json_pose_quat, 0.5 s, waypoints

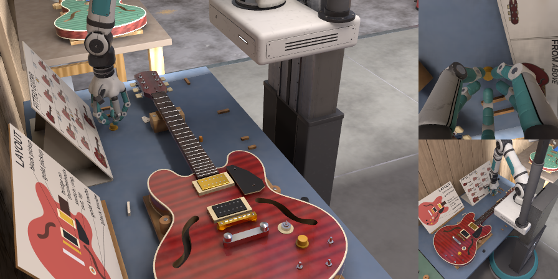R 479 -151 40, 0 0 -100, 25 -97 0, 27, tips 0 -22 146, 21 -7 146, 13 18 147, -13 17 146, -21 -7 146. Base. Camera 634 1133 802, -29 -78 -56, -93 36 -3
{"arm": {"position": [0.479, -0.151, 0.040], "rotation": [0.000, -0.992, -0.127, -0.001], "gripper": 0.027, "thumb": [0.000, -0.022, 0.146], "index": [0.021, -0.007, 0.146], "middle": [0.013, 0.018, 0.147], "ring": [-0.013, 0.017, 0.146], "little": [-0.021, -0.007, 0.146]}, "base": [0.000, 0.000, 0.000]}

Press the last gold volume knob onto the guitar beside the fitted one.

{"arm": {"position": [0.480, -0.150, 0.019], "rotation": [0.000, -0.992, -0.127, -0.002], "thumb": [0.000, -0.021, 0.146], "index": [0.021, -0.007, 0.147], "middle": [0.012, 0.018, 0.147], "ring": [-0.013, 0.017, 0.147], "little": [-0.020, -0.007, 0.146]}}
